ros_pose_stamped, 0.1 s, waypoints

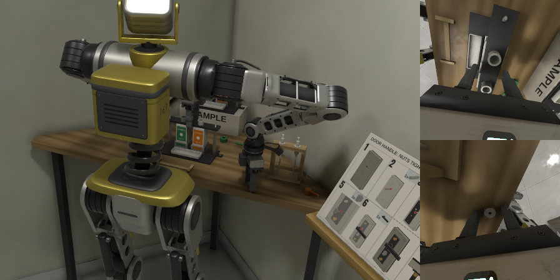R 283 -258 14, 0 0 -100, -88 -47 0, 48. L 456 18 124, 0 0 -100, 100 -4 0, 54. Base. Camera -1036 -500 848, 85 26 -45, 31 -95 5
right_pose: {position: {x: 0.2832, y: -0.2576, z: 0.0139}, orientation: {x: -0.856, y: 0.517, z: 0.000, w: 0.001}}
right_gripper: {position: 0.0480}
left_pose: {position: {x: 0.4556, y: 0.0183, z: 0.1239}, orientation: {x: 0.721, y: 0.693, z: -0.003, w: 0.001}}
left_gripper: {position: 0.0542}
base: {forward: 0.0000, left: 0.0000, turn_left: 0.000}

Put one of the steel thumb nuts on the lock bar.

right_pose: {position: {x: 0.2832, y: -0.2582, z: 0.0145}, orientation: {x: -0.857, y: 0.515, z: -0.006, w: -0.001}}
right_gripper: {position: 0.0080}
left_pose: {position: {x: 0.4555, y: 0.0185, z: 0.1236}, orientation: {x: 0.719, y: 0.695, z: 0.000, w: 0.004}}
base: {forward: 0.0005, left: 0.0000, turn_left: -0.001}
